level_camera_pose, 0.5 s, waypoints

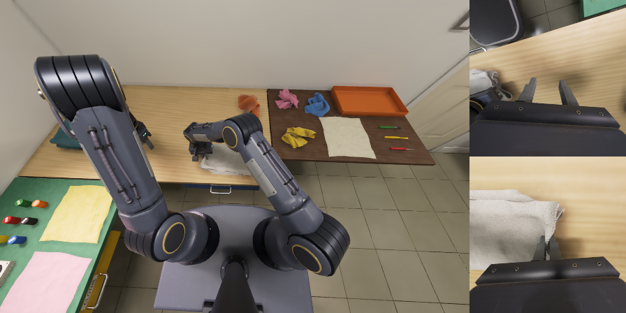R -160 767 430, 7 100 1, -100 7 -2, 6. L -403 603 403, 0 100 0, -92 0 38, 46. Base. Head 3 60. Camera 1545, 0 87 49, 100 0 0
R460692357507600501400507498006 L399651351500600500408500538046 B500500500 E500500

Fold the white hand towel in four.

R462690357504600500400504498005 E501500
